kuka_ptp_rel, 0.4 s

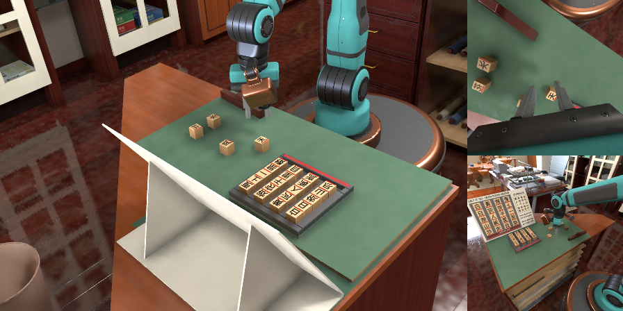R joints -24 -7 125 1 62 -32, 498 195 796, 0 1 -100, -82 57 1, 36. Camera 1037 1113 1430, -37 -73 -58, -86 51 -9

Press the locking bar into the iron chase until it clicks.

PTP_REL {A1 10.82, A2 -5.27, A3 4.67, A4 -0.31, A5 0.73, A6 -36.19}
